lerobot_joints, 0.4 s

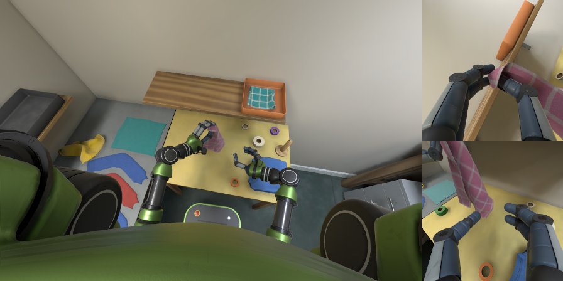R joints 14 -27 118 72 -92 17, 410 -97 241, 75 52 -41, 57 -82 0, 41, tips 0 -30 146, 12 28 147, -12 29 147. L joints -3 -24 123 51 -57 -37, 480 56 354, 80 -56 21, -4 -39 -92, 0, tips 0 4 141, 12 -5 145, -12 -4 144. Torso joints 751. Base. Camera 94 8 957, 45 6 -89, 13 -99 0
{"right_j1.pos": 14.2, "right_j2.pos": -26.5, "right_j3.pos": 118.1, "right_j4.pos": 72.0, "right_j5.pos": -92.1, "right_j6.pos": 16.9, "right_grip.pos": 32, "right_thumb_x.pos": 0.0, "right_thumb_y.pos": -29.6, "right_thumb_z.pos": 145.7, "right_index_x.pos": 11.5, "right_index_y.pos": 28.2, "right_index_z.pos": 146.7, "right_middle_x.pos": -11.5, "right_middle_y.pos": 28.5, "right_middle_z.pos": 146.7, "left_j1.pos": -3.0, "left_j2.pos": -24.4, "left_j3.pos": 123.5, "left_j4.pos": 51.2, "left_j5.pos": -56.7, "left_j6.pos": -36.5, "left_grip.pos": 0, "left_thumb_x.pos": 0.0, "left_thumb_y.pos": 4.0, "left_thumb_z.pos": 141.4, "left_index_x.pos": 11.5, "left_index_y.pos": -4.8, "left_index_z.pos": 144.7, "left_middle_x.pos": -11.5, "left_middle_y.pos": -4.4, "left_middle_z.pos": 144.4, "t1.pos": 750.6, "forward.pos": 0.0, "left.pos": 0.0, "turn_left.pos": 0.0}

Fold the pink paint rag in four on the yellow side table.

{"right_j1.pos": 14.2, "right_j2.pos": -26.5, "right_j3.pos": 118.1, "right_j4.pos": 72.0, "right_j5.pos": -92.1, "right_j6.pos": 16.9, "right_grip.pos": 32, "right_thumb_x.pos": 0.0, "right_thumb_y.pos": -29.4, "right_thumb_z.pos": 145.7, "right_index_x.pos": 11.5, "right_index_y.pos": 28.7, "right_index_z.pos": 146.7, "right_middle_x.pos": -11.5, "right_middle_y.pos": 28.3, "right_middle_z.pos": 146.7, "left_j1.pos": -3.0, "left_j2.pos": -24.4, "left_j3.pos": 123.5, "left_j4.pos": 51.2, "left_j5.pos": -56.7, "left_j6.pos": -36.5, "left_grip.pos": 0, "left_thumb_x.pos": 0.0, "left_thumb_y.pos": -10.1, "left_thumb_z.pos": 133.4, "left_index_x.pos": 11.5, "left_index_y.pos": 7.1, "left_index_z.pos": 138.4, "left_middle_x.pos": -11.5, "left_middle_y.pos": 6.6, "left_middle_z.pos": 138.9, "t1.pos": 750.7, "forward.pos": 0.0, "left.pos": 0.0, "turn_left.pos": 0.0}
